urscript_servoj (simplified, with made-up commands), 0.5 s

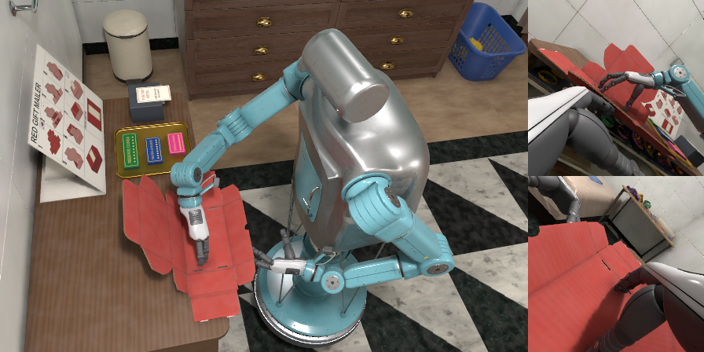R joints 54 7 -53 84 63 -74 -41, 462 67 16, 4 4 -100, -7 100 4, 96, tips 15 -12 123, 21 97 126, 5 106 125. L joints -41 8 -5 118 129 -33 -46, 268 91 21, 32 -95 -4, -95 -32 -2, 96, tips 15 12 123, 17 -105 124, 4 -106 125. Torso joints 261. Base. Camera 534 763 1234, -20 -59 -78, -97 22 8
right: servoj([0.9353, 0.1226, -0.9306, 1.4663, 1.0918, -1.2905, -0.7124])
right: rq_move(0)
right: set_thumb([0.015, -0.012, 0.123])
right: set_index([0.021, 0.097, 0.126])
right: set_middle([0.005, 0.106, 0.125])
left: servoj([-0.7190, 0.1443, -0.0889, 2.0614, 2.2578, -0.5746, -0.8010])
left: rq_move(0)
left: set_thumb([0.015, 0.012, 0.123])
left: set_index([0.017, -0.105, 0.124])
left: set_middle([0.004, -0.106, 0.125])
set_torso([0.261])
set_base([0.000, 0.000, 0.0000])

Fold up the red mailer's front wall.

right: servoj([0.9323, 0.1165, -0.9434, 1.4367, 1.0828, -1.2866, -0.7288])
right: rq_move(33)
right: set_thumb([0.013, -0.006, 0.124])
right: set_index([0.021, 0.092, 0.128])
right: set_middle([0.004, 0.106, 0.126])
left: servoj([-0.5589, 0.5082, -0.2814, 2.2605, 2.1242, -0.1213, -0.4094])
left: rq_move(1)
left: set_index([0.022, -0.106, 0.124])
set_base([0.000, 0.000, 0.0001])
